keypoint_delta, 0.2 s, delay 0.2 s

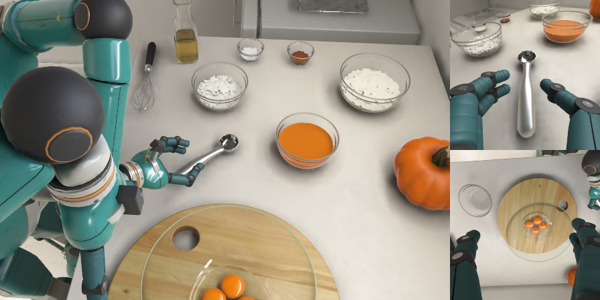R -125 479 225, 0 100 0, 6 0 100, 126, tips 0 -75 146, 12 74 147, -12 74 147. L -75 781 590, 68 41 61, 62 14 -78, 43, tips 0 30 145, 12 -29 147, -12 -29 146. Camera 834, 0 79 62, 100 0 0

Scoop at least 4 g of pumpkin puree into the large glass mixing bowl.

R500500500 L499529499500500498501500498t500500500i500501500m500500500
